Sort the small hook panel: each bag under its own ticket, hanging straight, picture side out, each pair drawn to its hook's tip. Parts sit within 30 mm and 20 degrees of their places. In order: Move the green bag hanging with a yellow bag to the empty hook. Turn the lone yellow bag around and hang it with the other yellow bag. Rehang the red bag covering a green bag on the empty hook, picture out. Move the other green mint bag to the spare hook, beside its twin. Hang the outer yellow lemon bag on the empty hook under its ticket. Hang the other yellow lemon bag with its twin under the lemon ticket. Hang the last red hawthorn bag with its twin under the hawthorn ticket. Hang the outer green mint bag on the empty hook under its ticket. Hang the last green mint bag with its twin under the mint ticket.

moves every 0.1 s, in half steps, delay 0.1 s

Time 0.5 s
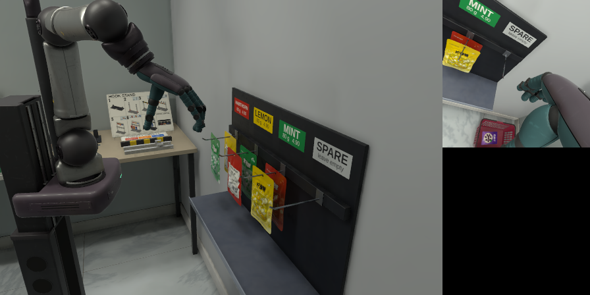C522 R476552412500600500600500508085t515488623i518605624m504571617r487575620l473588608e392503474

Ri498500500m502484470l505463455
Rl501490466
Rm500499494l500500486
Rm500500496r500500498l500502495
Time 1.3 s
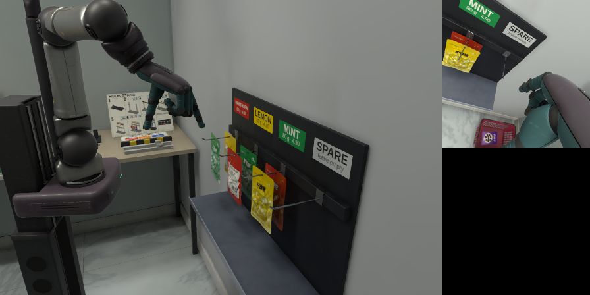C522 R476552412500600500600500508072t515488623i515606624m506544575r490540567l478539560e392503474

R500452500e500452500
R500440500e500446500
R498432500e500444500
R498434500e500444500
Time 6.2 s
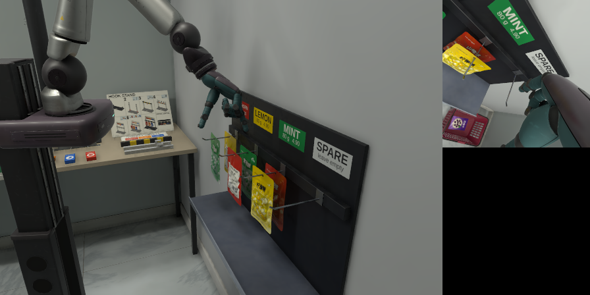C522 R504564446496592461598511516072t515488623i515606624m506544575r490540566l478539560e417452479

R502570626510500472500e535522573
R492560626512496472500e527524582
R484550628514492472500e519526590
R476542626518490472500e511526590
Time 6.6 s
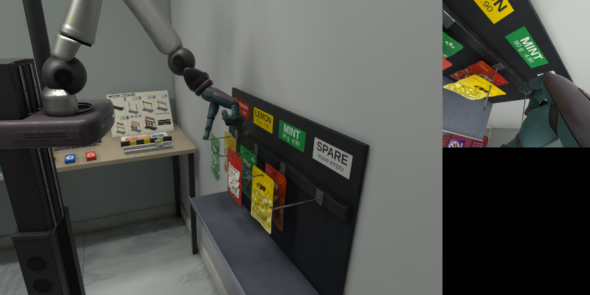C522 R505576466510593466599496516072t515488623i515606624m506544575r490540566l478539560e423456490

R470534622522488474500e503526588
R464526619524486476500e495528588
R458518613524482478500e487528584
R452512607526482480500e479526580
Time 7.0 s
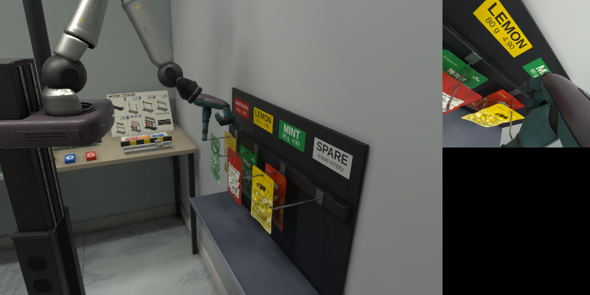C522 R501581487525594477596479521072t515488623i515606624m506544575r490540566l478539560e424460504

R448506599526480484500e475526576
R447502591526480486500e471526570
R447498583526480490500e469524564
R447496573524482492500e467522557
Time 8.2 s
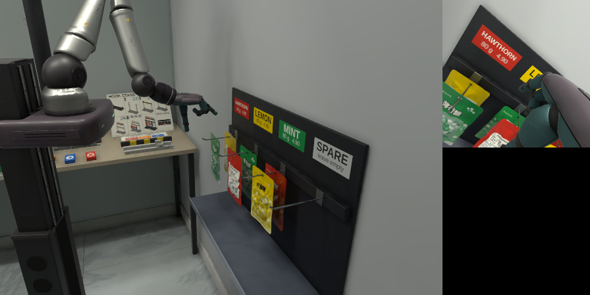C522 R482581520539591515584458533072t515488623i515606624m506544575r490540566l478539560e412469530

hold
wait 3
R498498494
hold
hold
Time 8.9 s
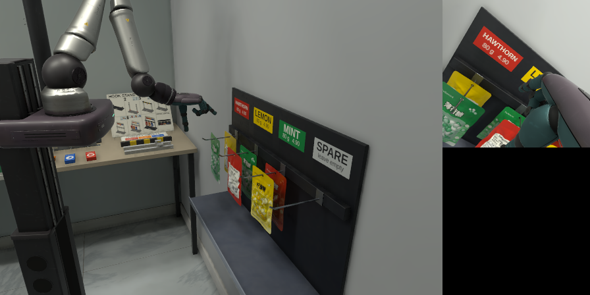C522 R482581520539591515584458533072t515488623i515606624m506544575r490540566l478539560e412469529

R498498496
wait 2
R502504506t500509502i500491502
R508510518500502500500t500512501i500489501
R521522536500504502500t500513501i500486501
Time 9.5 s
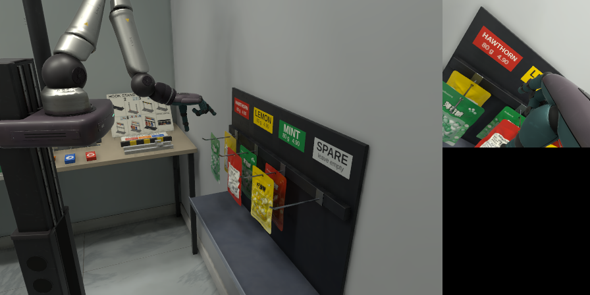C522 R483582521539591515584458533060t515496625i515597626m506544575r490540566l478539560e412469530

R531532550500504504500t500511500i500488500
R541542565500504504500t500511500i500488500
R547548575500506506500t500511500i500488500
R547548577t500510500i500488500
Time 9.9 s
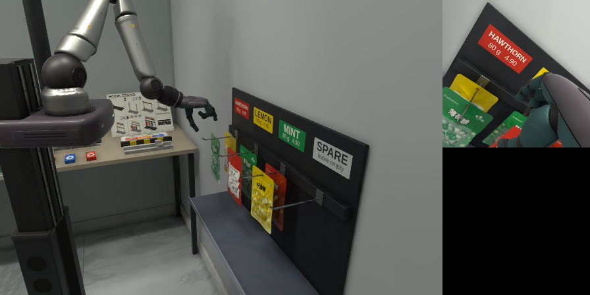C522 R489588530537592514586460531038t515510625i515581625m506544575r490540566l478539560e413475536

R541542569500506504500t500510500i500488500e501546542
R531532552t500509500i500488500e501538534
R521522536500502502500t500509500i500490500e498528524
Rt500510500i500494500
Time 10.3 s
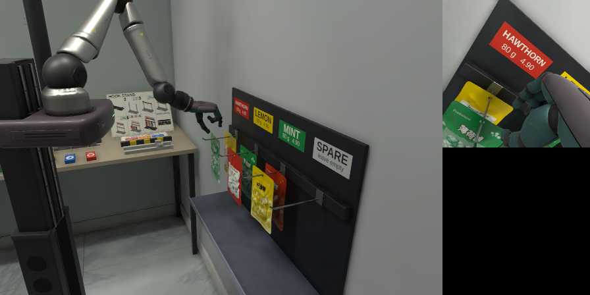C522 R495594540536592513588462529019t515521625i516567626m506544574r490540566l478539560e413481542

Rt500503499i500495499l501500499
R500500500t501516495i502482494m500500498r500500498l501500498
Rt500504499i500496499m500500499r500500499l501500500
Rt501514496i502489496m500500498r500500498l500500499
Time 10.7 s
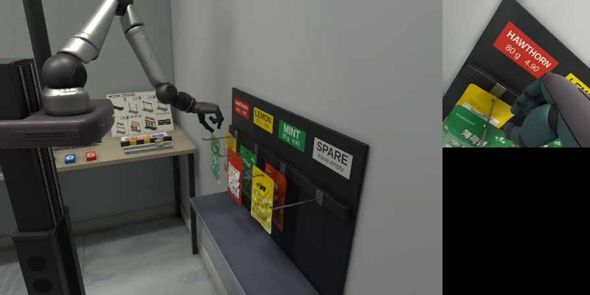C522 R495595541535593513588462529001t516533622i517554623m506544573r490540565l479539559e413482542

Rt499496502i498510503m500500501r500500501l500500501
R498500498500502502500t500501500i500501500m500499500r499500500l500500499
R498502498500502506500t499493503i498508503m500500501r500500501l500500501
R500506498498502510500i499506502
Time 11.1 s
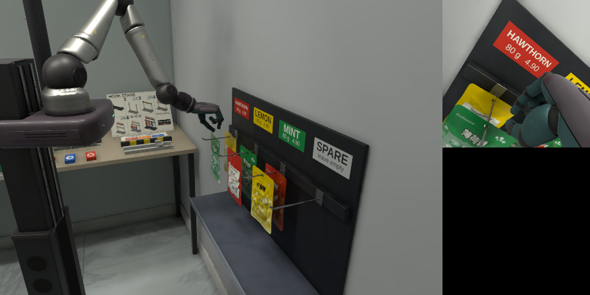C522 R495595541535593513588463529002t515533623i516558624m506543574r490540565l479539559e414482542

R500512498494500516500
R502518500492502522500i500503500
R502524500488502530500
R502528500489502534500
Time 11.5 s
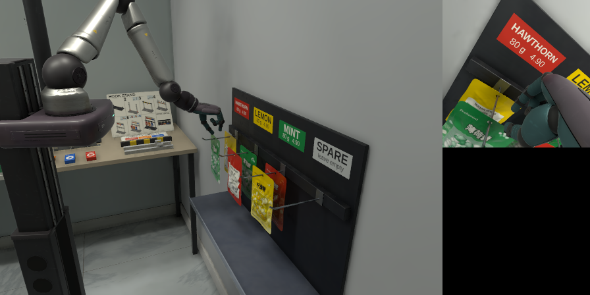C522 R495598541524597509592474529008t515530625i516563625m506544574r490540566l479539560e417479539

R502528500489502536500
R502532498488502532500
R502540498490502526500
R500544498492500520500
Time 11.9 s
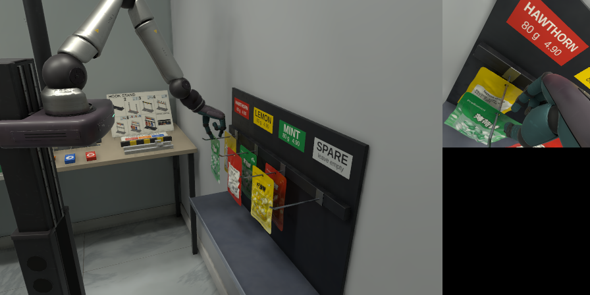C522 R495603541508600503595492529009t515530625i516563625m506544574r490540566l479539560e423477533

R500540498494500514500
R500528498
R498516498
hold
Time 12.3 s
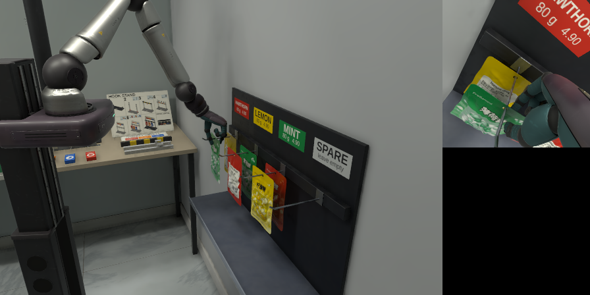C522 R495609541500600500596500529009t515530625i516563625m506544574r490540566l479539560e429479531

hold
Rt500507499i500496500
hold
Rt500506500i500496500
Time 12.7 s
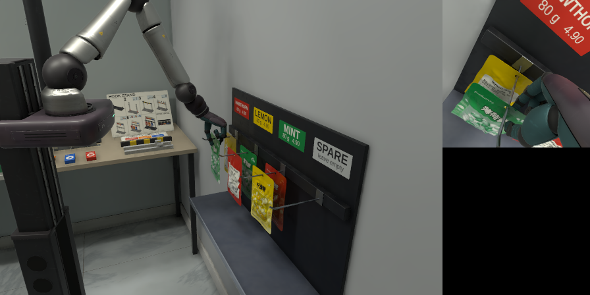C522 R495610541500600500596500529002t515535624i516560625m506544574r490540566l479539560e429480531

Rt500503500i500496500
Rt500503500i500496500
Rt500504500i500495500
Rt500504500i501495500
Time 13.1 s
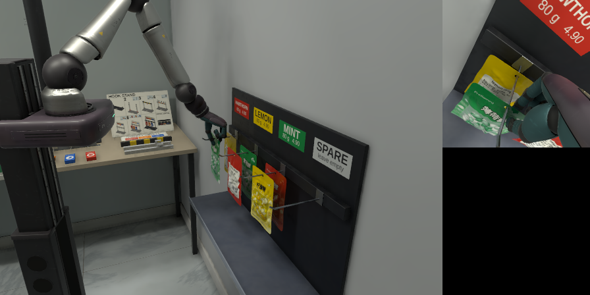C522 R495610541500600500596500529000t515539624i516556626m506544574r490540566l479539560e429480531

Rt500504500i501495500
Rt500502499i500497499
Rm500500498r500500498l500500498
Rt501506498i501495498m500500497r500500497
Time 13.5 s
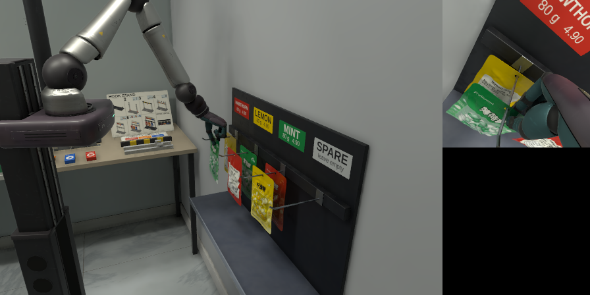C522 R495610541500600500596500529000t515539625i517552626m506544573r490540565l479539559e429480531

Rt501507499m500500497l500500498
Rl500500498
hold
R496498496
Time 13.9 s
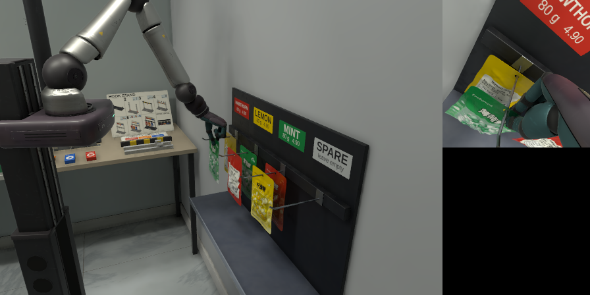C522 R495610541500600500596500529000t515539625i517551625m506544571r490540563l478539557e429480531

R488496492500498500500
R476494488500494500500
R460492481500490500500i500496499m500500499r500501499
R446490477500486500500t502510498i500494498
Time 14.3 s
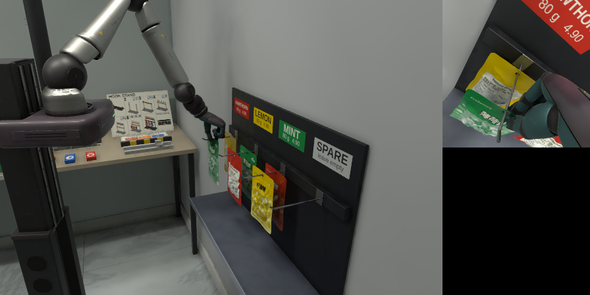C522 R493610540500600500595500530000t513537626i517552626m506544571r490540563l478539556e429479531

R442486473500488500500i501494498
R446480475
R452476477
R454474477
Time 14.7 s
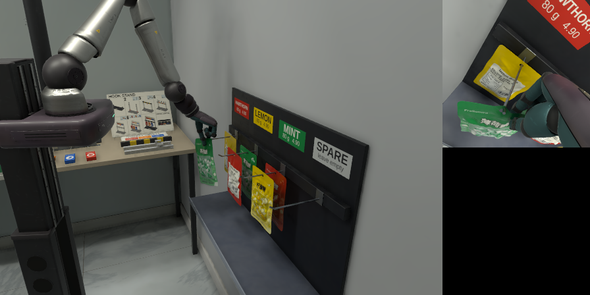C522 R484607536500600500593500536000t509537626i517551625m506544570r490541562l478539556e425474529

R457474467e472474488
R461476451
R475480426
R491484404
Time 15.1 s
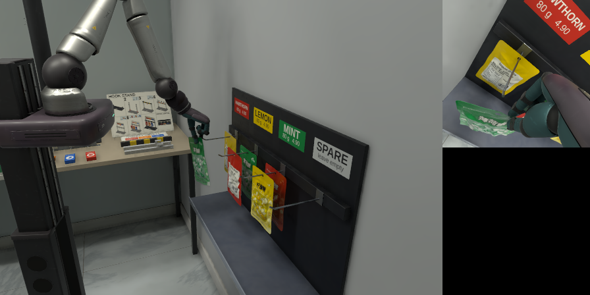C522 R478604531500600500593500536000t511536626i517551625m506544570r490541562l478539556e422471527

R514490384
R532494371
R544498367e575500419
R548498365e573504417
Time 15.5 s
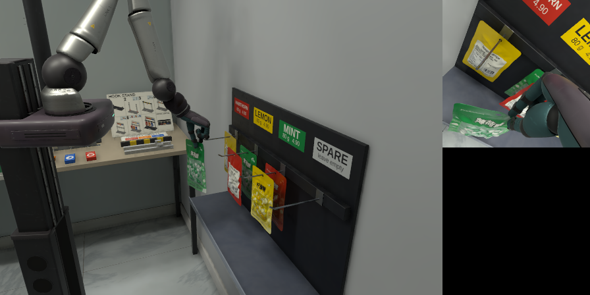C522 R481602514500600500593500536000t511537626i517552626m506544570r490541562l478539556e429468518

R548498365e567508417
R548498363e563510415
R548498363
R550498363
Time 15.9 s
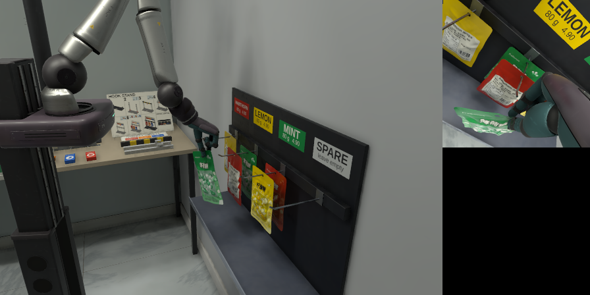C522 R490602490500600500593500536000t511537626i517552626m506544570r490541562l478539556e442470501

R550498363
R548500363e547524423
R548500363e545530429
R548498365
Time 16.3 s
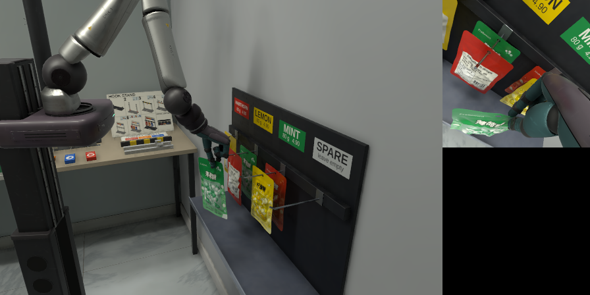C522 R498602468500600500593500536000t510537626i517552626m506544570r490541562l478539556e450473488

R550498365
R550498365
R550498365
R548498365
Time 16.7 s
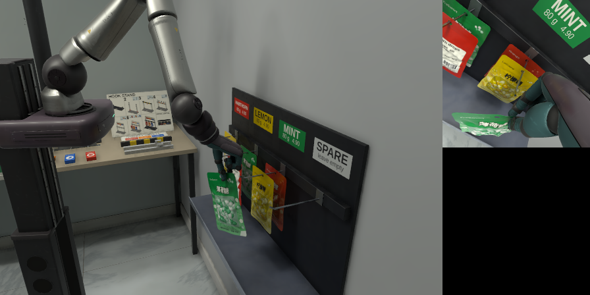C522 R506602450500600500593500536000t510537626i517552626m506544570r490541562l478539556e455477480

R548498365
R550498367
R554496373
R560496385
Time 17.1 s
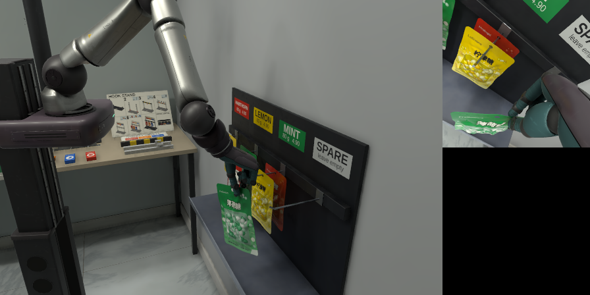C522 R515602426499600500593500536000t510537626i517552626m506544570r490541562l478539556e462487465

R563494407
R561492427
R549492451
R536492469
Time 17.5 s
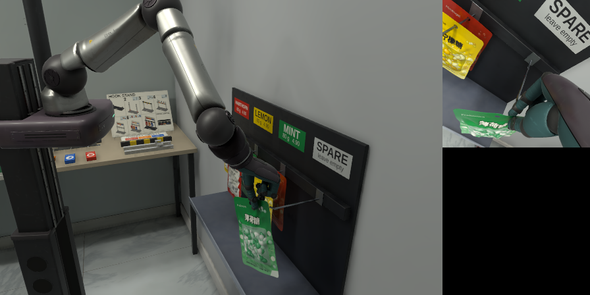C522 R524602413499600500593500536000t510538626i517552626m506544570r490541562l478539556e464494459

R520494486
hold
hold
R498498500
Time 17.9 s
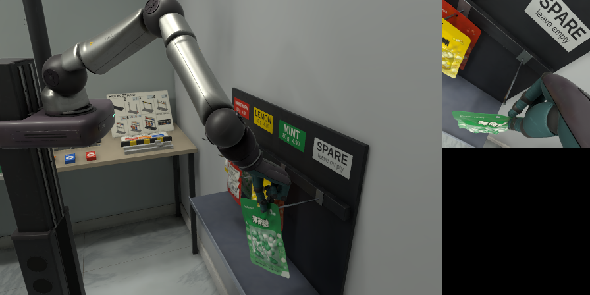C522 R528601410500600500593500536000t510538626i517552626m506544570r490541562l478539556e466498457

hold
hold
hold
hold
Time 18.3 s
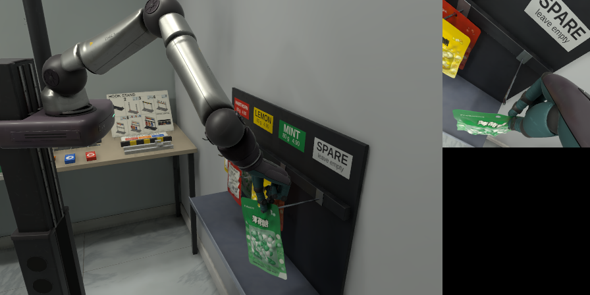C522 R528601410500600500593500536000t510537626i517552626m506544570r490541562l478539556e466498457

R498498504
hold
hold
hold
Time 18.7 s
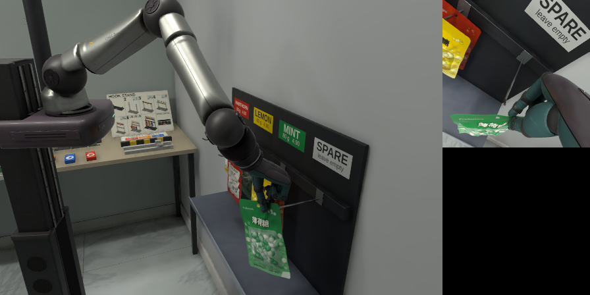C522 R528601410500600500593500536000t510538626i517552626m506544570r490541562l478539556e466497457

hold
hold
hold
hold
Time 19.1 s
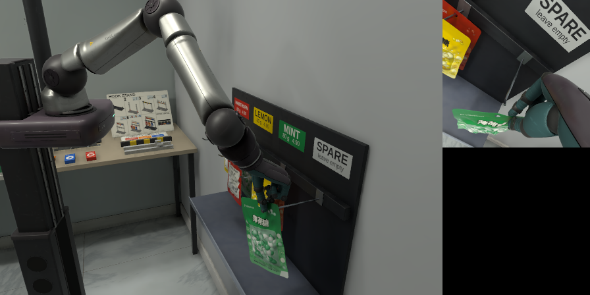C522 R528601410500600500593500536000t510538626i517552626m506544570r490541562l478539556e466497457

hold
hold
hold
hold
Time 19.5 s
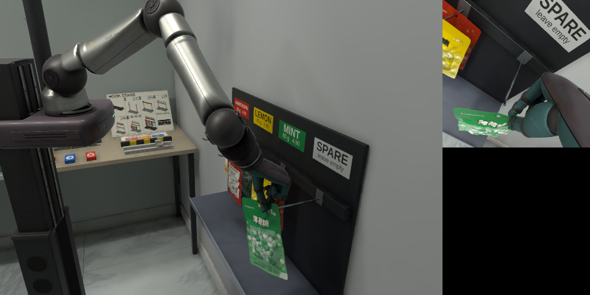C522 R528601410500600500593500536000t510538626i517552626m506544570r490541562l478539556e466497457

R506500502500502500500
R518502502500506500500
R528506504500508500500
R532508504500508500500
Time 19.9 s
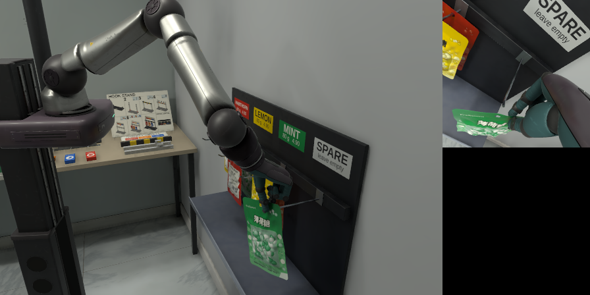C522 R530602410500600500594500535000t510538626i517552626m506544570r490541562l478539556e466498457

R528510506
R522512506
R518512506
R514512506
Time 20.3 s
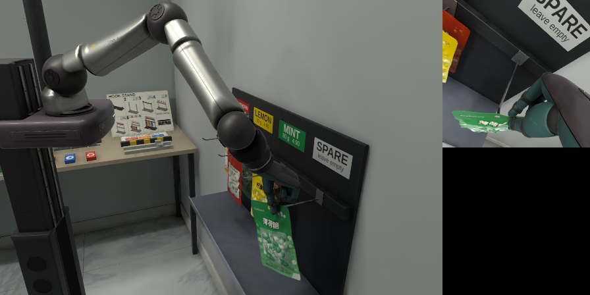C522 R535603411499600500595501532000t510538626i517552626m506544570r490541562l478539556e468501458

R514512506
R516514508
R520512510
R526510512
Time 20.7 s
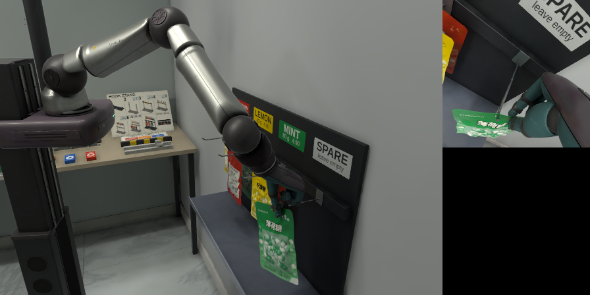C522 R538606412499600500595500532000t510538626i517552626m506544570r490541562l478539556e469505458

R534506515
R542502517
R546500521
R548500521
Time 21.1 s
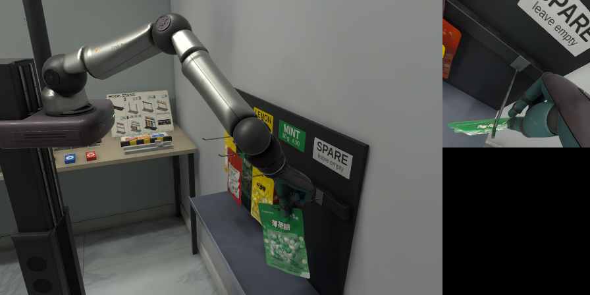C522 R544607415499600500595501532000t512537626i517553626m506544570r490541562l478539556e471509458

R542498517
R532500514
R520498510
hold
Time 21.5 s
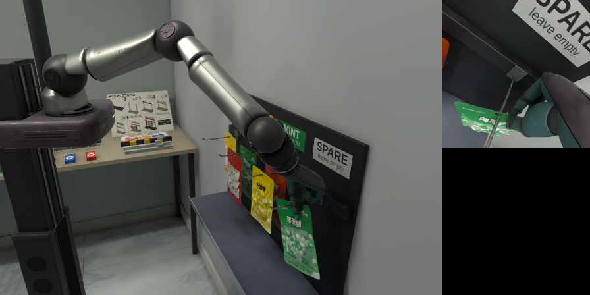C522 R550607417499600500595501532000t514538626i517553626m506544570r490541562l478539556e472512459

hold
hold
hold
hold
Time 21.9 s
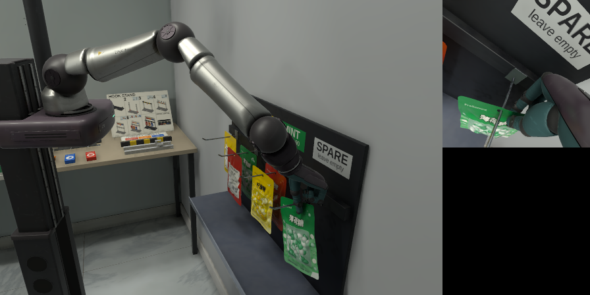C522 R551608417499600500595500532000t514540626i517554626m506544570r490541562l478539556e472512459

hold
hold
hold
hold
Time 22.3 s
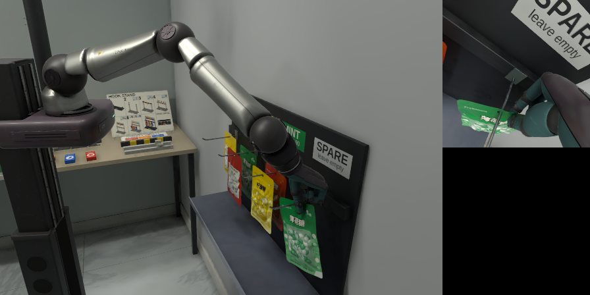C522 R551608417500600500595500532000t512540625i517554626m506544570r490541562l478539556e472512459

hold
hold
R496504496500502498500
R494510490500504498500
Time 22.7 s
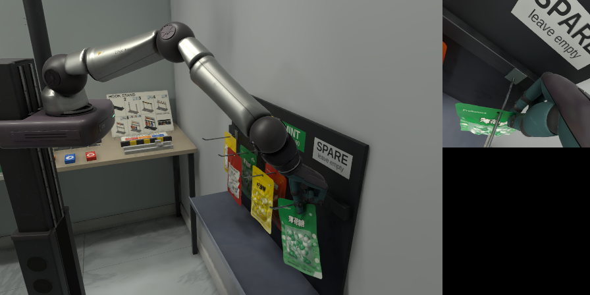C522 R551608417500600500595500532000t513540625i517554626m506544570r490541562l478539556e472512459

R494512490
R494508492500504500500
Rt502504499i500496499m500500501r500500501l501500501
Rt503499499i500502499m500500503r500500502l501500502
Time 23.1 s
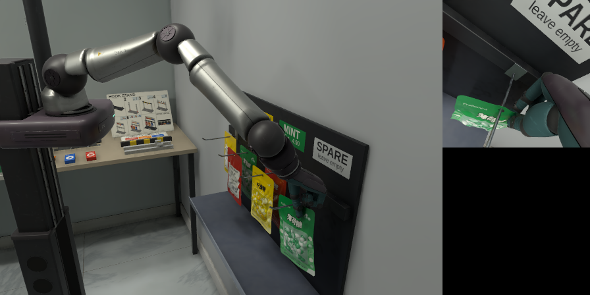C522 R551609416500600500595500530000t512539626i517554626m506544570r490541562l478539556e472513459

Rt502495499i499505499m500500504
Rt501494499i499508500r500500502l500500502
Rt500495499i499506499m500500502l500500502
Rr500499501
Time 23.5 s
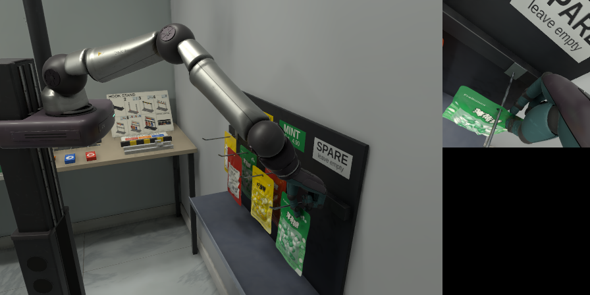C522 R551609416500600500596500529001t515535625i516559626m506544574r490541565l479539559e472513459

Rt500499500r500499501
hold
hold
hold
